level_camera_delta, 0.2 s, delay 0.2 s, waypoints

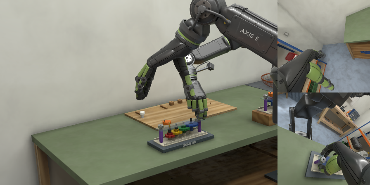R 203 578 1723, -1 100 -1, 25 0 -97, 31, tips 15 24 124, 24 70 125, 6 70 125, -10 40 66, -22 40 59. L 49 293 1042, 0 100 0, 94 0 -34, 96, tips 15 12 123, 21 -106 124, 4 -106 125, -13 -107 122, -28 -104 102. Base. Camera 1517, -2 26 96, 100 6 0

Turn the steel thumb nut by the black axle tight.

R499500499500473500501t500500500i500501500m500500500r500500500l500500500 L500500499500500500500 B500500500
